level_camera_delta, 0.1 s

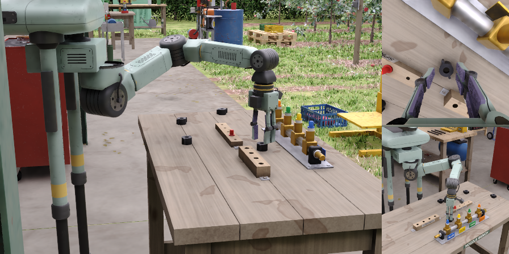R 228 471 1667, 0 100 1, 67 0 -75, 48. Base. Camera 518, 0 26 97, 100 1 0

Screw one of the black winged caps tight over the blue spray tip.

R499521501500499500500 B500500500
